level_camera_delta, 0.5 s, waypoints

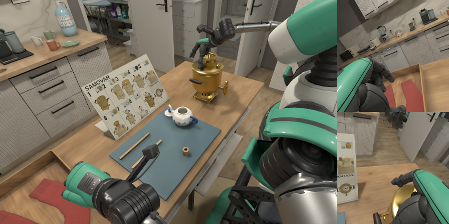R 109 414 864, -36 93 -2, -22 -7 97, 96, tips 15 -12 123, 23 101 126, 6 106 125, -10 40 66, -22 39 59. L -218 419 241, -34 86 37, 83 46 -31, 32, tips 16 -14 124, 15 -79 126, 6 -44 74, -10 -40 66, -21 -39 60. Base. Camera 699, -4 65 76, 100 6 0

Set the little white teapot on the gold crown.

R426633365517515483500t500500500i500504499m500500500r500500499l501500500 L500500500500500500501t500500500i500500500m500500500r500500499l501500499 B500500500
